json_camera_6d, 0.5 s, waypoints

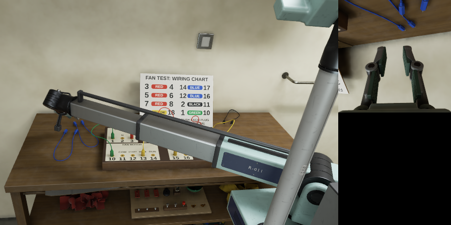R -462 17 1418, 3 30 95, -99 -14 8, 28. Base. Camera 884, 9 -87 -49
{"arm": {"position": [-0.462, 0.017, 1.418], "rotation": [-0.156, 0.944, -0.289, -0.987, -0.139, 0.076], "gripper": 0.028}, "base": [0.000, 0.000, 0.000]}

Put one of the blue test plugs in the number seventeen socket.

{"arm": {"position": [-0.487, 0.084, 1.428], "rotation": [-0.121, 0.986, -0.117, -0.993, -0.118, 0.030], "gripper": 0.028}, "base": [0.000, 0.000, 0.000]}
